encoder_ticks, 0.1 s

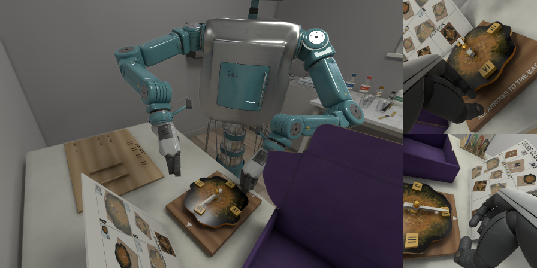R joints 76 40 -83 90 64 -47 35, 566 -130 931, -7 16 -98, 91 41 0, 11, tips 17 29 106, 17 65 108, 6 44 74. L joints 45 29 -58 99 34 -62 22, 496 78 851, 0 0 -100, -81 58 0, 4, tips 15 -33 125, 15 -61 125, 7 -44 74. Torso joints 339. Base. Camera 953 16 1288, -85 -18 -50, -24 97 5
2911,2501,1103,3074,2773,1512,2441,11,17,29,106,17,65,108,6,44,74,2555,2378,1386,3174,2439,1344,2294,4,15,-33,125,15,-61,125,7,-44,74,339,0,0,2048

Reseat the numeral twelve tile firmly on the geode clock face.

2911,2501,1103,3074,2772,1512,2441,11,18,28,106,17,65,107,6,44,74,2563,2385,1392,3199,2447,1321,2301,6,15,-33,125,15,-65,126,7,-44,74,339,0,0,2048
